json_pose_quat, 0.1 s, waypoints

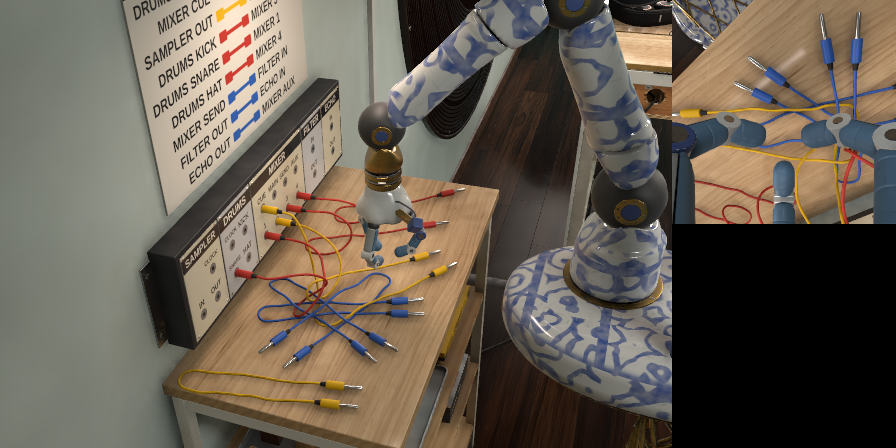R 431 99 127, 0 -1 -100, 92 38 -1, 32, tips 0 -24 133, 20 12 133, -21 12 133. Base. Camera 90 1079 896, 33 -76 -56, -93 -37 -5
{"arm": {"position": [0.431, 0.099, 0.127], "rotation": [0.000, 0.555, 0.832, -0.003], "gripper": 0.032, "thumb": [0.000, -0.024, 0.133], "index": [0.020, 0.012, 0.133], "middle": [-0.021, 0.012, 0.133]}, "base": [0.000, 0.000, 0.000]}

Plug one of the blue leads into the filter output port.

{"arm": {"position": [0.452, 0.148, 0.137], "rotation": [-0.002, 0.264, 0.965, 0.001], "gripper": 0.031, "index": [0.021, 0.012, 0.133]}}
